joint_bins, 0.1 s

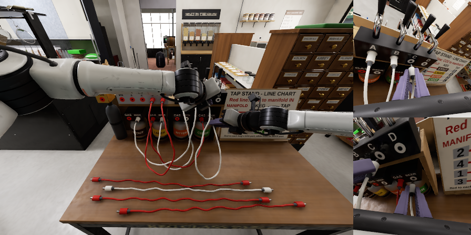R joints 112 54 -123 111 -128 30 -83, 608 -180 181, 71 34 -61, -1 -87 -50, 16. L joints 110 8 -102 89 -121 50 -67, 609 -132 291, 70 -43 -57, -3 -82 57, 16. Torso joints 347. Base. Head 0 35. Camera 158 0 533, 82 0 -57, 0 -100 0

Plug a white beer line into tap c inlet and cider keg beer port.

128 126 127 124 132 124 124 1 127 127 128 123 130 126 124 0 128 128 128 128 128 128
